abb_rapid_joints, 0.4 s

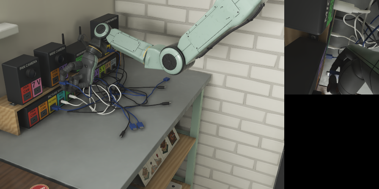R joints 12 34 65 45 -93 108, 749 66 127, 37 92 -15, -16 -9 -98, 0, tips 18 43 129, 25 66 133, 8 54 76, -14 52 67. Torso joints 693. Base. Camera -47 1004 707, 39 -80 -46, -90 -45 2
MoveAbsJ [12.1,33.8,64.6,44.8,-93.3,108.3], vmax, fine, tool0;
g_MoveTo 0.0;
Set_thumb [18.2,43.0,129.3];
Set_index [24.5,66.3,133.0];
Set_middle [8.4,53.6,76.5];
Set_ring [-13.9,51.6,67.4];
Set_torso [693.4];
Set_base [0.0,0.0,0.0];

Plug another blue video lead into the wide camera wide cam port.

MoveAbsJ [12.3,33.5,64.6,45.6,-91.4,111.7], vmax, fine, tool0;
Set_thumb [26.3,72.7,108.7];
Set_index [31.3,37.6,109.2];
Set_middle [8.4,53.6,76.4];
